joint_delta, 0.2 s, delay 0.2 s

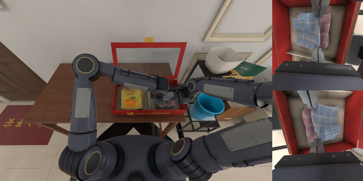R joints 38 12 32 125 -31 33 -76, 392 -256 71, 24 12 -96, 97 0 24, 3. L joints -14 62 54 99 -76 68 8, 386 -140 72, 24 -12 -96, -97 0 -25, 2. Torso joints 426. Base. Head 0 54. Camera 45 -1 650, 58 0 -81, 0 -100 0

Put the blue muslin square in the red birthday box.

R496512479531463460527497 L498515492527473487539498 B500500500 E500500
